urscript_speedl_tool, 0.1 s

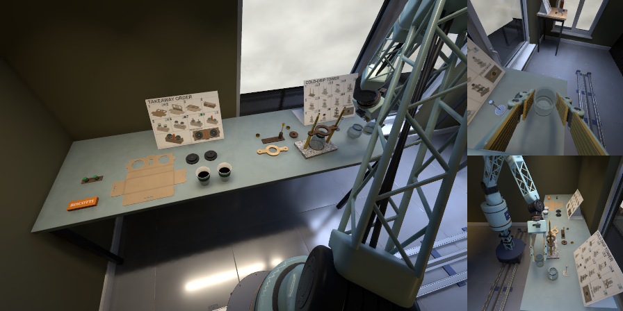R 775 645 817, 64 73 24, 34 1 -94, 58. Base. Camera 847, 0 75 66, 100 0 0

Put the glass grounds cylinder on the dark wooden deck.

speedl(in_tool([-0.052, -0.009, -0.244, 0.11, -0.01, -0.15]), a=5)
rq_move(185)
set_base([0.000, 0.000, 0.00])
